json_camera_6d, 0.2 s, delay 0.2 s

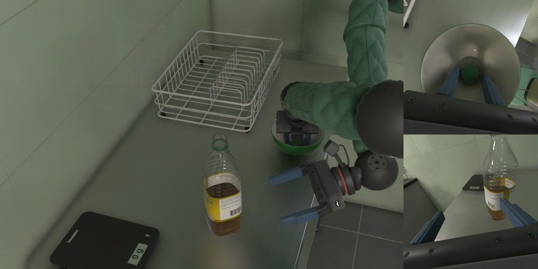R 170 140 1056, -94 32 12, -10 -61 79, 110. L 271 14 1394, 16 49 86, 98 3 -20, 44. Camera 1783, -6 -79 -61
{"right": {"position": [0.170, 0.140, 1.056], "rotation": [-0.325, -0.728, -0.603, -0.102, -0.607, 0.788], "gripper": 0.110}, "left": {"position": [0.271, 0.014, 1.394], "rotation": [0.121, -0.872, 0.475, 0.980, 0.028, -0.198], "gripper": 0.044}}

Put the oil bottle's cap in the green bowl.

{"right": {"position": [0.170, 0.140, 1.056], "rotation": [-0.326, -0.728, -0.604, -0.101, -0.608, 0.787], "gripper": 0.110}, "left": {"position": [0.263, -0.036, 1.336], "rotation": [0.121, -0.873, 0.473, 0.980, 0.029, -0.197], "gripper": 0.084}}
